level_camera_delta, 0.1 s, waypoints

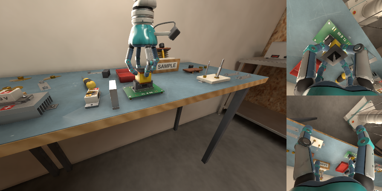R 318 -113 261, 0 100 0, -100 0 -3, 126, tips 0 -73 123, 72 0 123, 0 72 123, -72 0 123. L -1 81 324, 0 100 1, 38 1 -92, 44, tips 0 28 122, 25 0 121, 0 -29 122, -25 0 121. Base. Head -2 28. Camera 157, 0 47 88, 100 0 0

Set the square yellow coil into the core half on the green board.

R500500500500500500500 L500508499500499502486t500466478i460499470m500547461r540499469 B500500500 E499500
